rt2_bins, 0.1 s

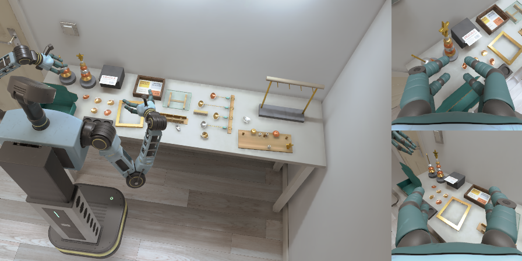R 332 -331 273, 76 56 -34, 59 -81 0, 112, tips 19 -66 131, 19 66 131, -19 66 131, -19 -66 131. L 483 98 266, 49 -41 -76, -64 -77 0, 26, tips 19 21 131, 19 -21 131, -19 -21 131, -19 21 131. Base. Camera -645 -637 1608, 53 1 -85, 12 -99 6

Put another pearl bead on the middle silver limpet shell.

0 128 129 128 128 128 128 0 128 128 128 128 128 128 128 128 128 128 128 128 128 129 128 128 128 128 196 128 128 128 128 128 128 128 128 128 128 128 128 128 127 128
